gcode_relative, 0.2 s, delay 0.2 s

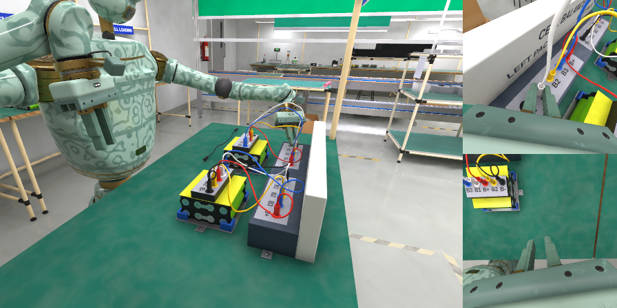R 370 -348 252, 15 2 -99, 19 -98 1, 20. L 704 187 100, 34 -61 -72, -87 -49 0, 13. Base. Camera 752 -695 431, -29 86 -41, 95 32 1

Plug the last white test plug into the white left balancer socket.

T2 G91 G1 X-0.1 Y0.1 Z-9.3 A0.0 B0.0 C0.0 S0.5
